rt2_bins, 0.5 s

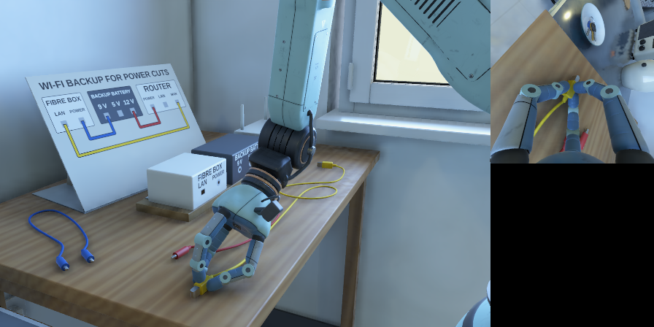R 368 -19 797, 30 68 -67, 93 -5 37, 9, tips 0 -13 144, 9 5 143, -11 9 144. Base. Camera 130 499 1144, 31 -91 -29, -95 -32 0

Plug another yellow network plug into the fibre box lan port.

0 128 128 132 128 128 128 255 128 128 128 128 128 128 127 127 128 128 128 128
